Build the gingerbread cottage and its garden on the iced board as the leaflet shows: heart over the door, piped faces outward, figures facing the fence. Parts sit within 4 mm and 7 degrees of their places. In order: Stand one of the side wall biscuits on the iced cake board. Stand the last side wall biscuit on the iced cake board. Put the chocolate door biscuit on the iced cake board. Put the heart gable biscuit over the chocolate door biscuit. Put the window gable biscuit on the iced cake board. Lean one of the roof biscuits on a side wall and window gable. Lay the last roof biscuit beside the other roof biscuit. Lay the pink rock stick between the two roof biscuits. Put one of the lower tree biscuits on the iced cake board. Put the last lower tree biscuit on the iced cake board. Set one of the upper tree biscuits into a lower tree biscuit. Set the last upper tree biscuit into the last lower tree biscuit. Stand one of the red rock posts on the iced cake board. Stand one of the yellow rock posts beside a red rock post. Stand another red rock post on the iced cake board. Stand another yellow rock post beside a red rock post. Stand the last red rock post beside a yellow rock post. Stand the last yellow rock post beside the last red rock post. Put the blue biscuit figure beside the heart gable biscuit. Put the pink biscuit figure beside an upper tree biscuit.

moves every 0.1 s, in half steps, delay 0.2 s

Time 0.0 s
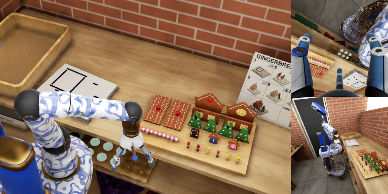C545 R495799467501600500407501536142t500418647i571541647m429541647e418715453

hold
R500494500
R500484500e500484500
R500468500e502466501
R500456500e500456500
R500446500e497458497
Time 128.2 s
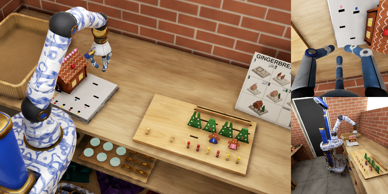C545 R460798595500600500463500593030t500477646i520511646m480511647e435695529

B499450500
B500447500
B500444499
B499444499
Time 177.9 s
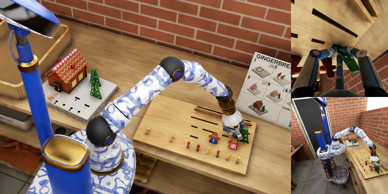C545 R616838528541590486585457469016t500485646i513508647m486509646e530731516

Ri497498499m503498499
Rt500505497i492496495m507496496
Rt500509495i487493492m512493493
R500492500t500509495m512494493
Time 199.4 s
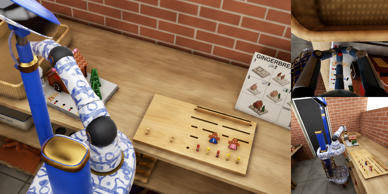C545 R375837595500600501577500564007t500489646i511506646m491505646e425741540

Rt500498500i502501500m499501500
Rt500498500i502501500m498501500
Rt500494500i505503500m494503500
Rm495503500
Ri502501501
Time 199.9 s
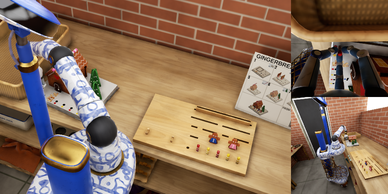C545 R375837595500600501577500564012t500486646i513508646m488507647e425741540

hold
Rt500499500
R501492498
R501480498
R500470500
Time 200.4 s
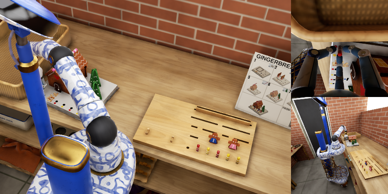C545 R375837595500600501577500564021t500482646i516509647m484509647e425741540

R500464500t500498500i502501500m498501500
R500450500
R503434500498500499500
R511418496e520460491
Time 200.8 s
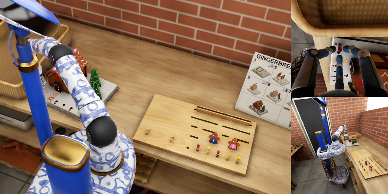C545 R375832595500600501577500564022t500481646i516509647m484510647e425738539

R522408492
R548416479500498500500
R572436468500496500500
R588458461498494499500
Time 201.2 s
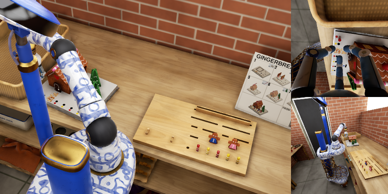C545 R377815594500600501577500564026t500479646i518510647m482510647e430728536

R598474459498494499500
R599488457498492499500
R602498457498492499500
R602504457498492499500
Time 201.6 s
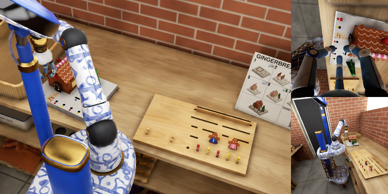C545 R395805587500600501575499566026t500479646i518510647m482510647e443710528

R601508455498492499500
R601508455498492499500
R602508457498492499500
R602510457497492500500
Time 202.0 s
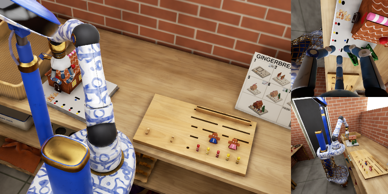C545 R416805577500600502571499571026t500479646i518510647m482510647e455699519

R599510457496492499500
R599508457498492499500
R599508457498492499500
R599510457498492499500
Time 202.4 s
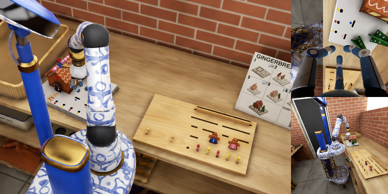C545 R439807568499600501566500575026t500479646i518510647m482510647e464693510

R598510459498492499500
R598508459498492499500
R598508459498492499500
R601508458498492499500
